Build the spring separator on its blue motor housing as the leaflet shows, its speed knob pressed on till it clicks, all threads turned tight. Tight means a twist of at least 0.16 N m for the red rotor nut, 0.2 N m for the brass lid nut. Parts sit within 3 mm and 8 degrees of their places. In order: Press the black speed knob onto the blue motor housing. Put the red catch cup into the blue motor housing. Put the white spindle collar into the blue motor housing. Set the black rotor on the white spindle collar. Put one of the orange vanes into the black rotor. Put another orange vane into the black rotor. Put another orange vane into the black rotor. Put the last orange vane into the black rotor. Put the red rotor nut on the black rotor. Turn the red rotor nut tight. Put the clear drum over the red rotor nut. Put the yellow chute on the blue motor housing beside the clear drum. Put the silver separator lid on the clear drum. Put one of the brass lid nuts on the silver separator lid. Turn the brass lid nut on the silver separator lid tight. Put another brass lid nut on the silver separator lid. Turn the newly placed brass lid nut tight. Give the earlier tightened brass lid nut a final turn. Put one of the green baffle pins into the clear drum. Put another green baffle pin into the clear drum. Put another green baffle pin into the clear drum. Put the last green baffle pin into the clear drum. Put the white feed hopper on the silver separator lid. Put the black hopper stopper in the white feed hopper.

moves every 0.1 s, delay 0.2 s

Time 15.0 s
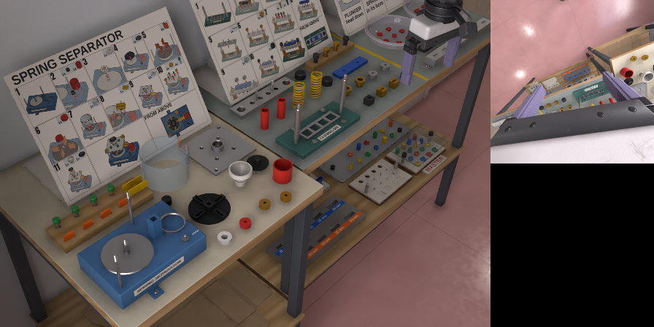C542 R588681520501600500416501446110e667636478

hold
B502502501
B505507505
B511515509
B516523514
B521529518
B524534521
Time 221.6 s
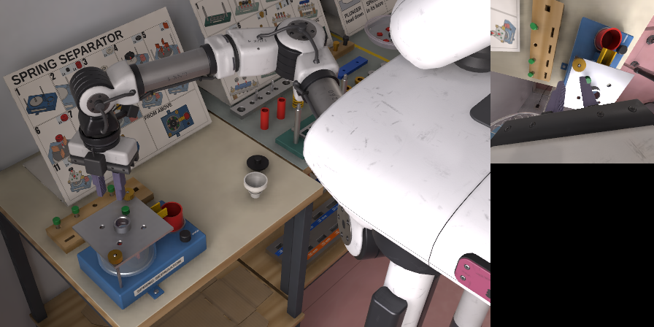C542 R429712469500600499596500473029e514651493

R463531525
R470538520
R480536513
R490528507
R496517503
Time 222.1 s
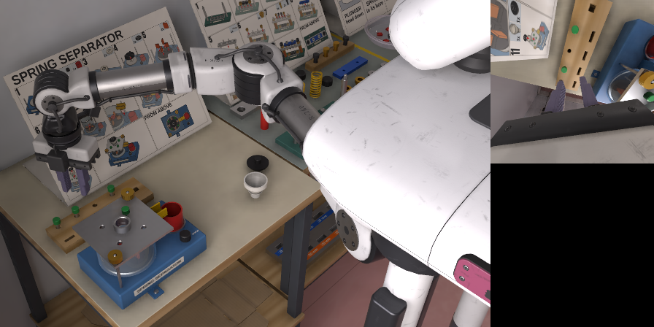C542 R410727482501600499596499473029e499662488

R500508501
hold
hold
hold
R499507500
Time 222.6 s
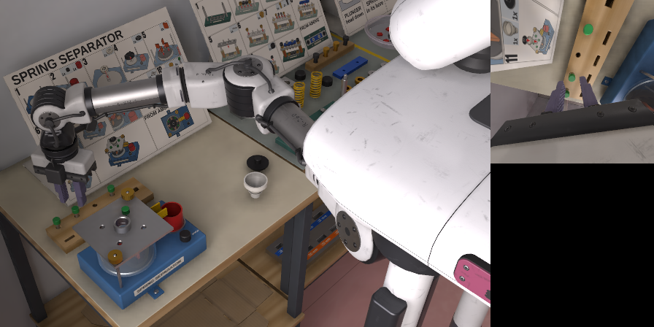C542 R409733483500600500596500473029e498664487

R499514500
R500516500
R500513500501500500495
R500508500
hold
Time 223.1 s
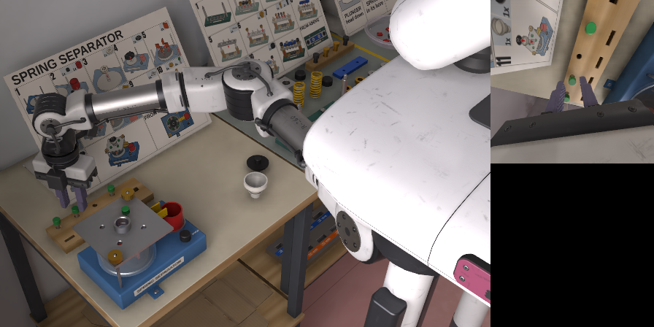C542 R408737483500600500596500473029e498666487

hold
R500500500500500500495
R500500500500500500495
R500500500500500500495
R500500500500500500495
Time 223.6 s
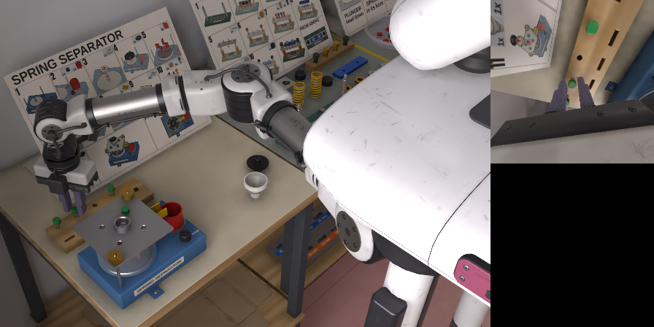C542 R408739483500600500596500473019e498667487

R500500500500500500495
hold
R500498500500499500496
R500490500500498500496
R501479499500494500505
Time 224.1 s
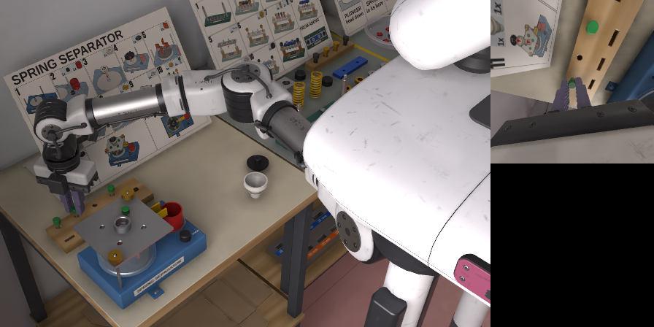C542 R408739483500600500596500473014e498667487

R505469493499482500500
R510463486499469500500
R515463479500463500500
R518466475500461500500
R519469473500461500500
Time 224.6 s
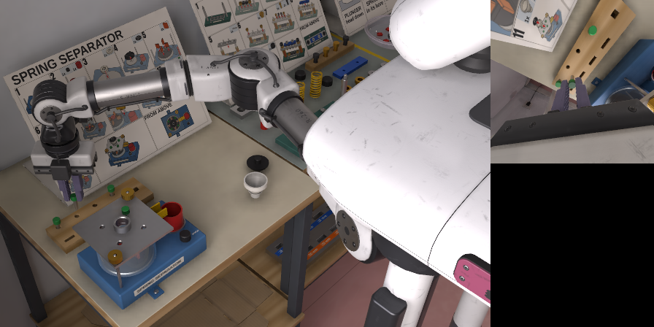C542 R411725479500600500600500506014e500661488

R520471471500461500500
R522473469500461500500
R523477468500461499500
R523483468500463499500e508497503
R521491470499466499500
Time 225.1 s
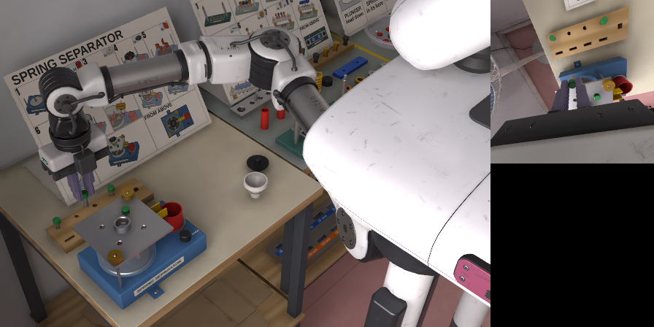C542 R423708462500600501565500576014e509651491

R515502478499473500500
R509509487499482500500
R504508495500491500500
R500503499500497500500
hold
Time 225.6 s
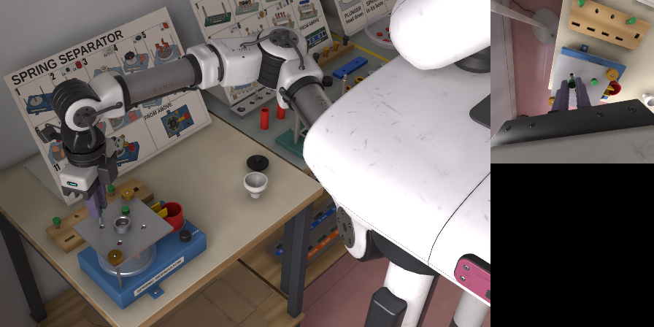C542 R430708452500600500528500596014e511652492

R500500500
hold
R500503500
R500506500
R500508500
R500509500
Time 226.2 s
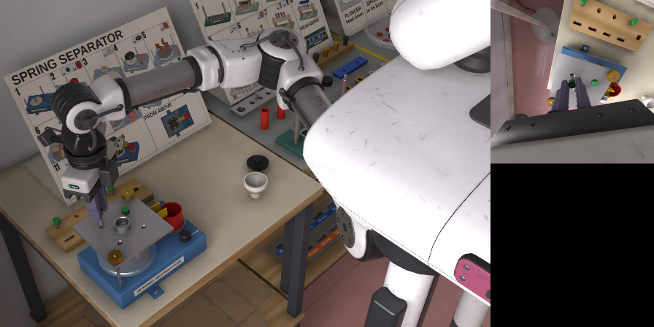C542 R430710452500600500527500596014e511653492

R500511500
R500513500
R500513500
R500511500
R500507500
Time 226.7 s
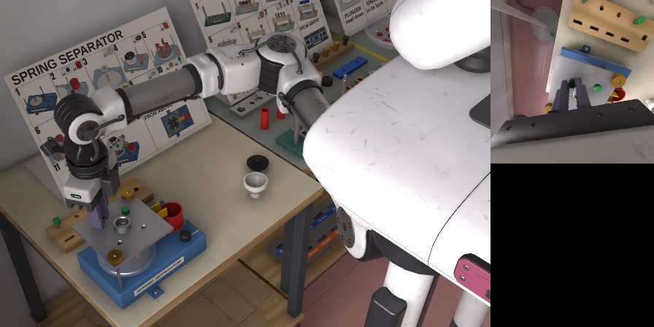C542 R430715452500600500527500596014e511656493

hold
hold
R500501500500500500510
R500501500500500500509
hold
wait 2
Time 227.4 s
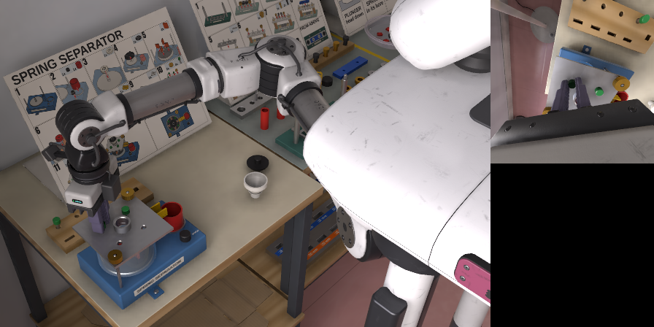C542 R430717452500600500527500596014e511657493

hold
R499495500500501500500
R498487501500503500500
R492485506500508500506
R483492514500516500500
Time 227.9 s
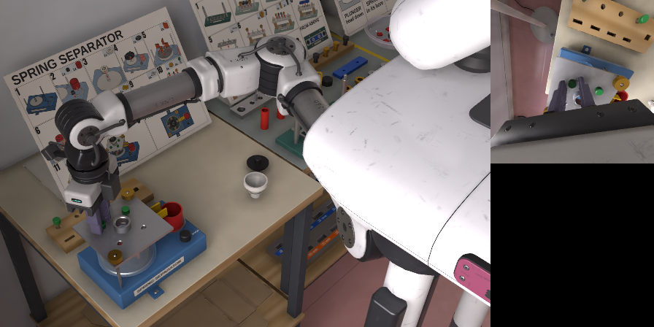C542 R430715452500600500529500596023e511656493

R473502521500524499500
R465512527500530499500
R462519530500534500500
R462524530500535500500
R464528528501534500500
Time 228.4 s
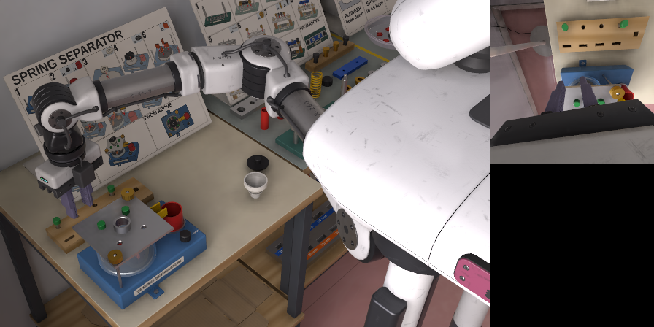C542 R415717464501600500568500573029e502657489

R468530524501533500500
R476528518501527501500
R486522511501519501500
R494515505501511501500
hold
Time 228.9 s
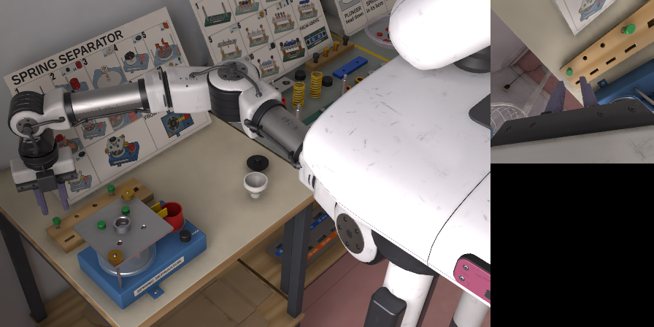C542 R401731475501600500596499529029e490664482

R499501500500501500500
hold
R500500500
R500504500
R500511500
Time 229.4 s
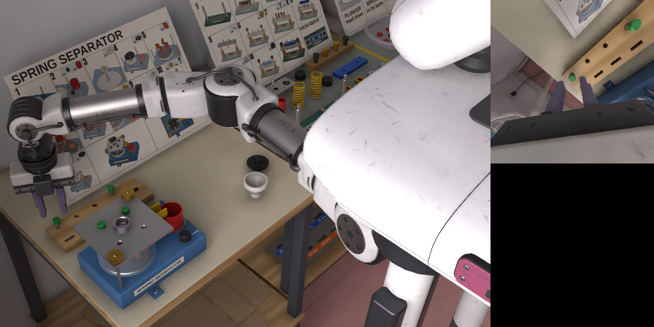C542 R400733475500600500597500525029e490665482

R500515500
R500515500
R500511500
hold
hold
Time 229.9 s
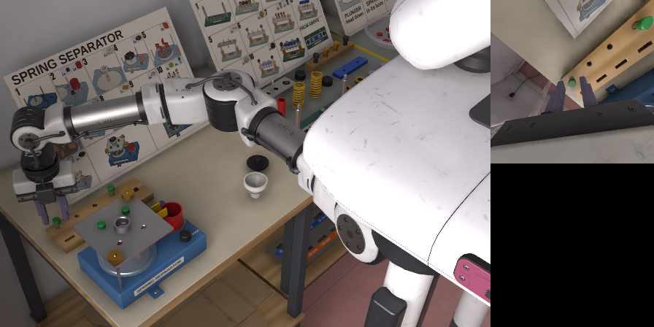C542 R400739475500600500597500525029e490668482

R500500500500500500495
hold
hold
hold
R500500500500500500495
hold
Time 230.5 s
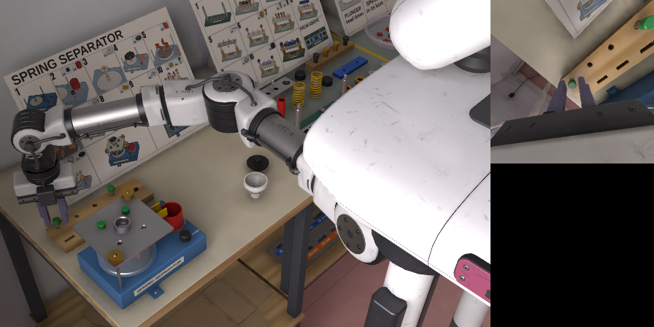C542 R400739475500600500597500525024e490668482

R500500500500500500495
hold
R500500500500500500496
hold
R500498500500500500496
R500490500500500500505
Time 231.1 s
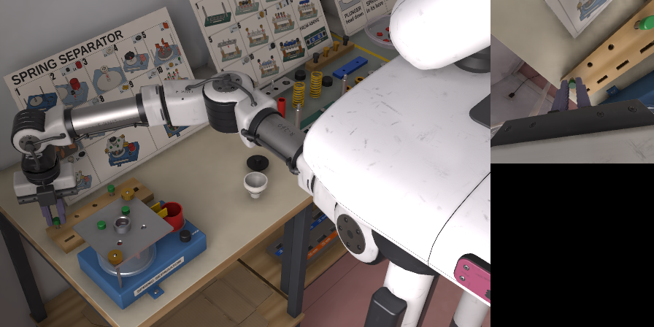C542 R400739475500600500597500525014e490668482

R500481499
R504469496
R509461492
R517458487e515480509
R523460481
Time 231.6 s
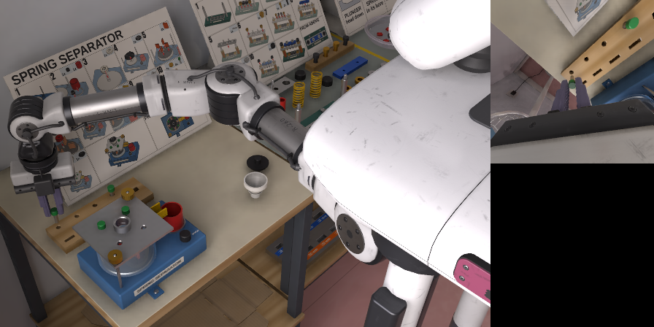C542 R401729474500600500597500525014e491664482

R529465476
R533469473
R535475471
R536479470499500500500
R538484469
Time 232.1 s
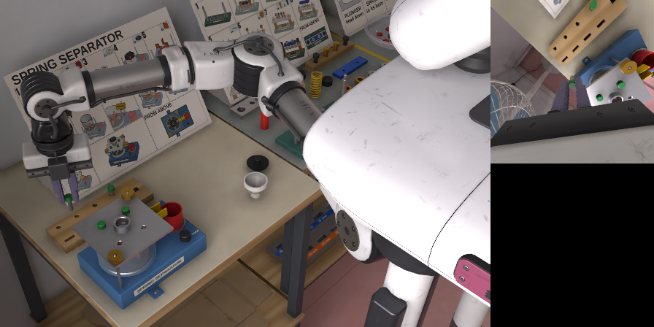C542 R417709461500600501597500525014e504651489

R539489468
R537497469
R532504472
R521510481
R511512490e502508503
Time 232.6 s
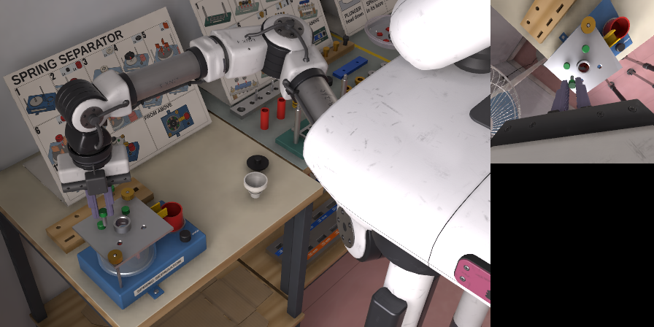C542 R437705444500600500597500525014e514646492

R504509497
hold
hold
hold
R500503500
R501506501
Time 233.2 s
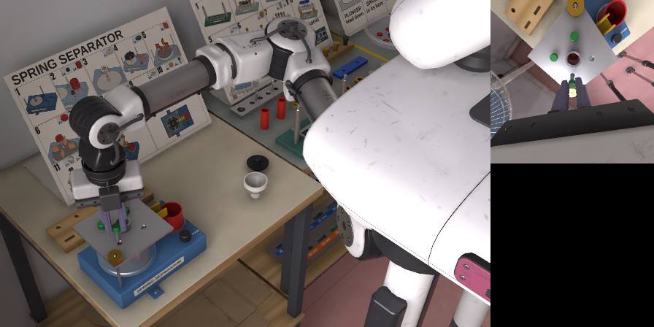C542 R440709442500600500597500525014e515648493

R501508501
R500509500
R500511500
R500513500
R500513500
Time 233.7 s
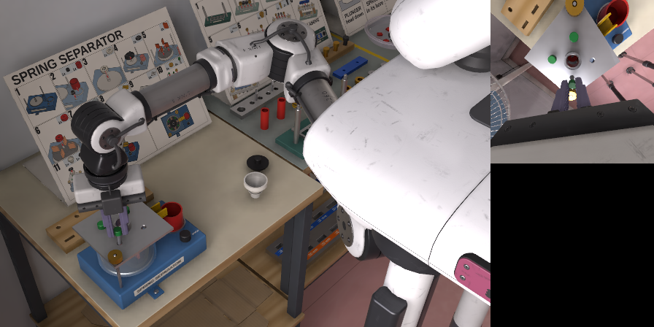C542 R440712442500600500597500525014e515650493

R500512500
R499507500501500500500
R500502500
hold
hold
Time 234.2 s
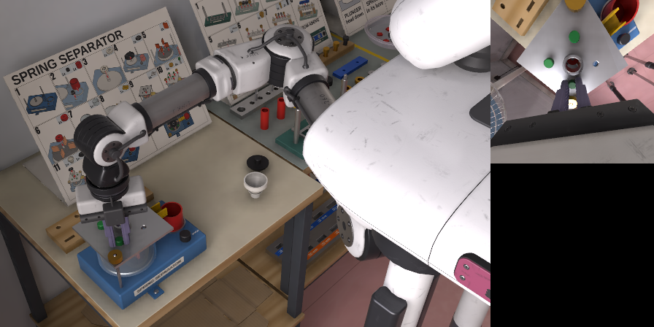C542 R440717442500600500597500525014e514652493

R500500500500500500510
R500500500500500500509
hold
hold
hold
hold
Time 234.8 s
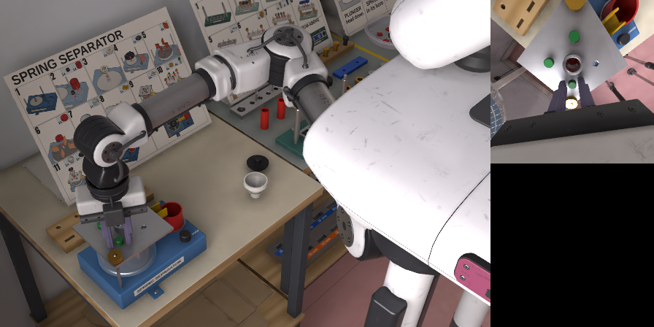C542 R440717442500600500597500525023e514652493

R499496501500499500500
R499487503
R498483510500497500506
R495484520500495500500
R491490532500493500500
R488494543500490500500
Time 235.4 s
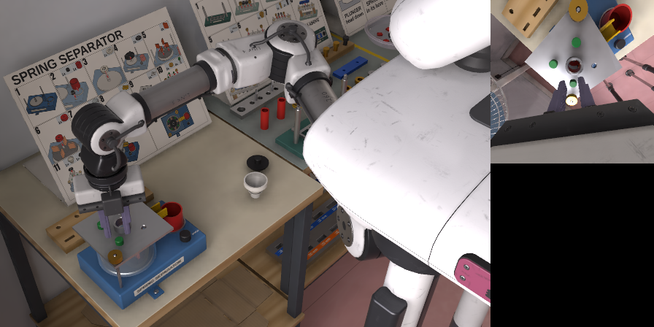C542 R439712446500600501596500529023e516650493

R486499550500489500500
R485503552500489500500
R485508552500489500500
R486512552500488500500
R486517551501488500500
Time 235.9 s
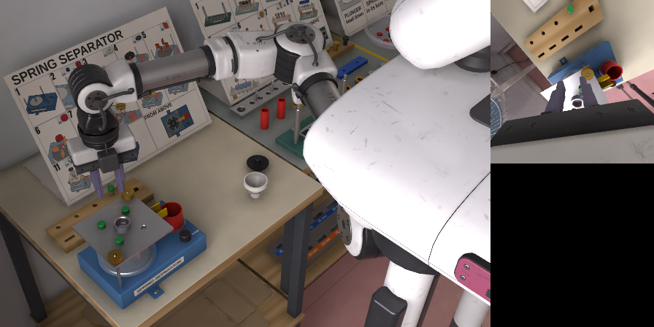C542 R432711472500600500588500547029e519653495

R486523548501488501500
R488530541501489501500
R490536533500490500500
R494534522501491500500
R496527511501493501500
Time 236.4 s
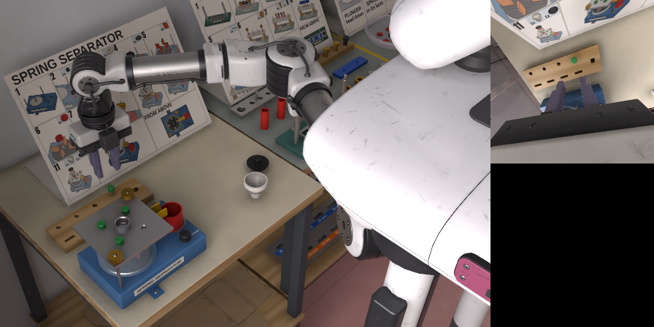C542 R426723494500600500577500563029e517659495

R498516503
R499507500500499500500
R500502499
hold
hold
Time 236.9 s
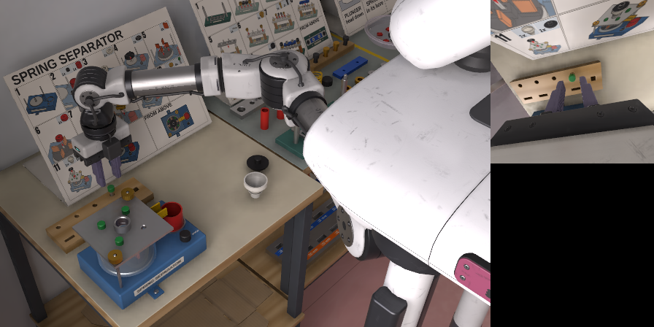C542 R424733499500600500572500570029e514666495

R500507500
R500514500
R500517499
R500514500e502511500
R500508500
hold
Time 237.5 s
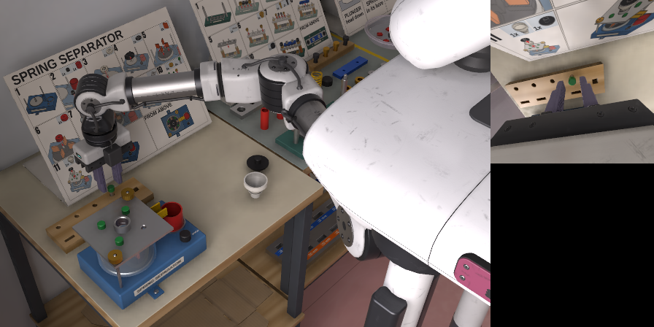C542 R425738499501600500572500570029e514669495

hold
R500499500501500501495
R500500500
R500500500500500500500
hold
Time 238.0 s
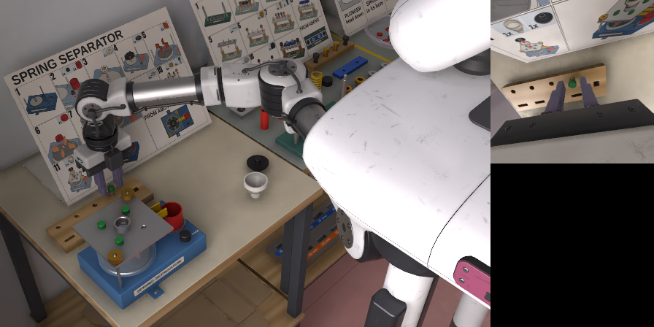C542 R425739499500600501572500569029e515670495

R500500500500500500495
hold
R500500500500500500495
hold
R500500500500500500495
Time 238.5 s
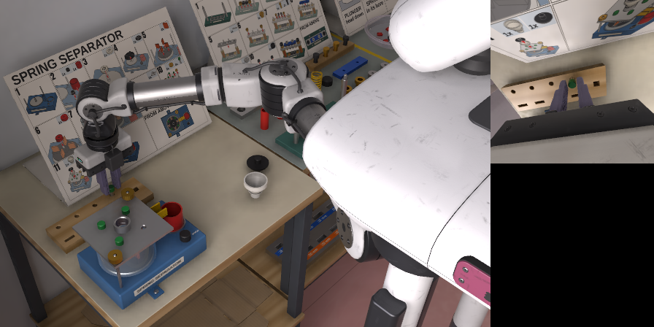C542 R425739499500600501572500569015e515670495

hold
R500495500
R500485500
R501472498500497500500
R503460495500493500500
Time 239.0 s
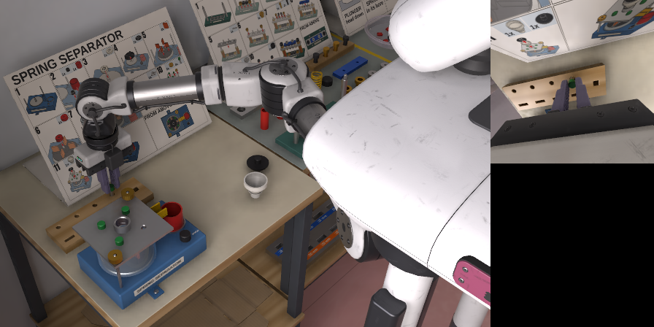C542 R425736499500600501572500569014e515668495

R506454489500490500500
R511453480500489500500
R515457472500489499500
R519464465499489499500
R522472460499489499500
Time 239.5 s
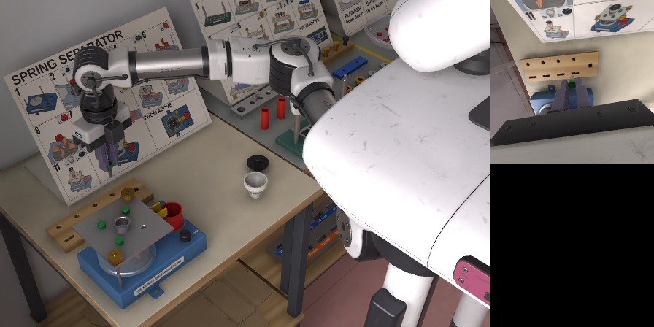C542 R429714490499600501559499581014e520656495

R524479456499488500500
R525485454500488500500
R525492452500489499500e509496502
R525499453499489499500
R523506456499490500500
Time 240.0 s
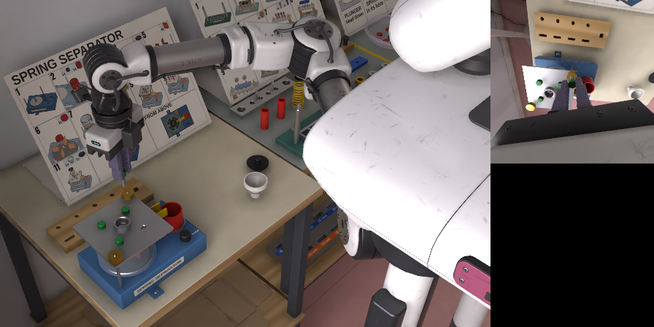C542 R441703467500600501541499591014e527650496

R519512466499492500500
R512514478499494499500
R505511489499496499500
R501505496
R500501499
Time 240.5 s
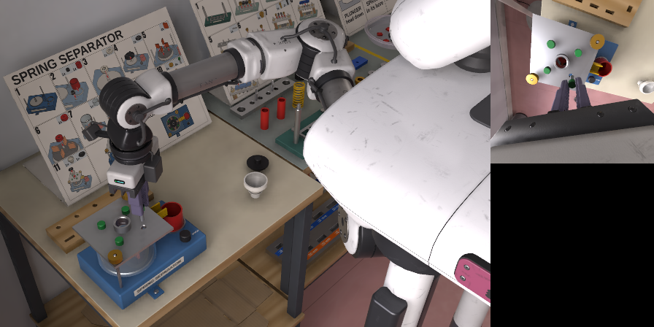C542 R449708451500600500528500596014e528651497

hold
hold
R500503500
R500506500
R500508500
R500509500
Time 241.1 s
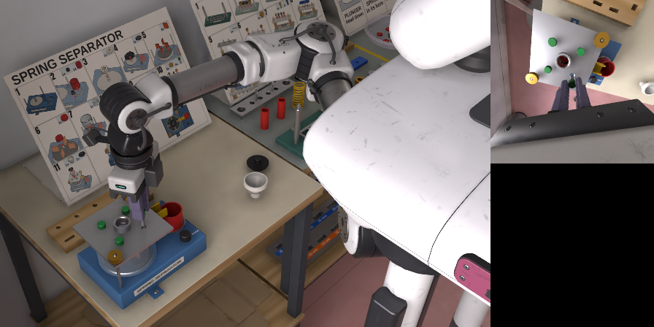C542 R449710451500600500527500596014e528652497

R500512500
R500514500
R500513500
R500512500
R500507500501500501500
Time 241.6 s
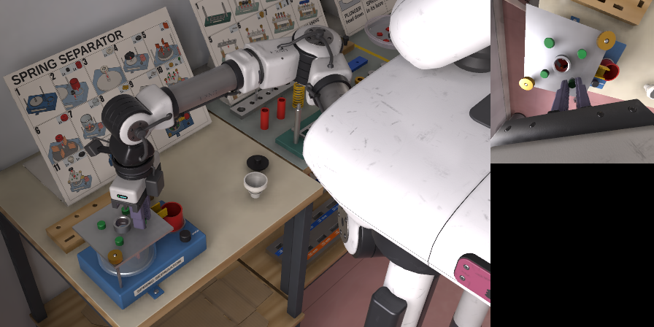C542 R449716451500600500527500596014e527655497

hold
R501501500500500500500
hold
R500501500500500499510
R500501500500500500509
R500501500500500500500
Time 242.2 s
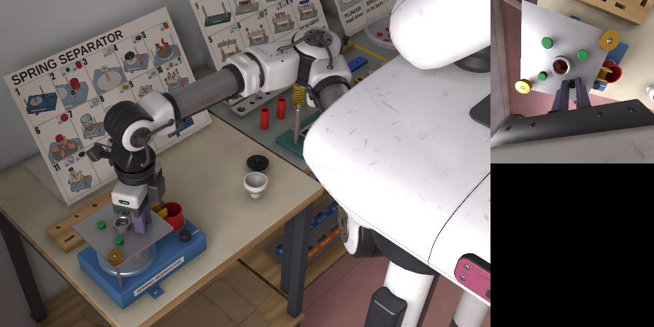C542 R450717451499600501527500596014e527656497

hold
hold
hold
R500499500
R501492501
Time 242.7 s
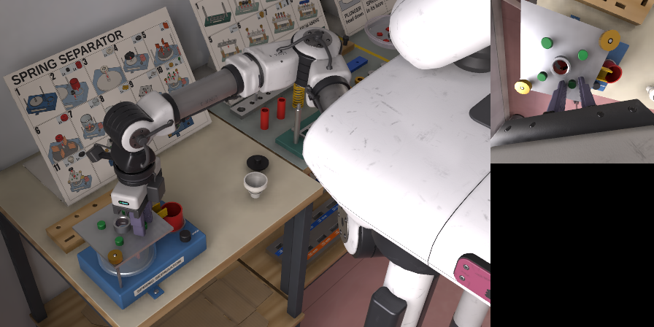C542 R450718451500600501527499596024e527656497

R504485504500500500540
R512486512500500500540
R520492521500500500540
R529499529500500500540
R535504534500500500540e548508503
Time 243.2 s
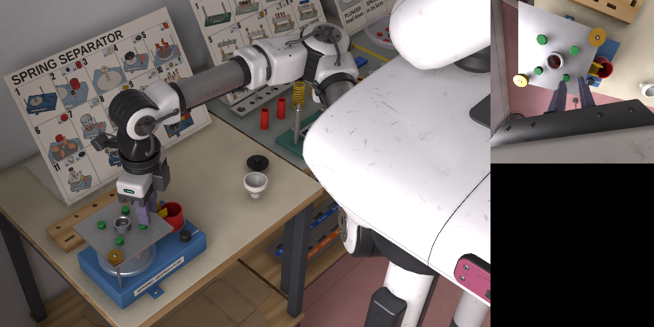C542 R454713456500600501527499596023e535653498

R537507537500500500534
R537508537
R536510536
R536512536
R536513536
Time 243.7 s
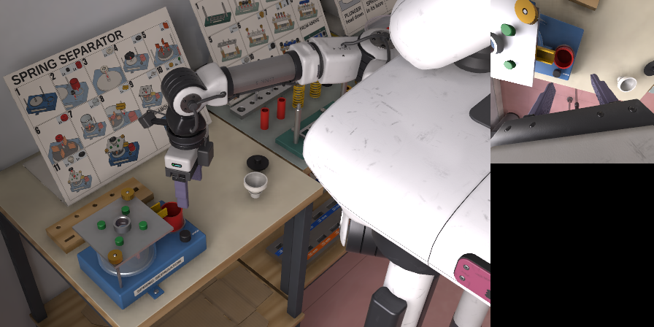C542 R474716475499600500527500596068e562658497

R536514536
R536515535
R535517535
R532519532
R528519528e524514488
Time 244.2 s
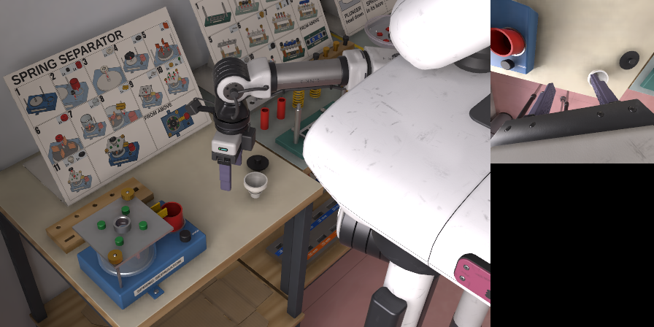C542 R491723491499600500527500596068e580661491

R519517518e515512492
R510513510
R504508504
hold
R500500500
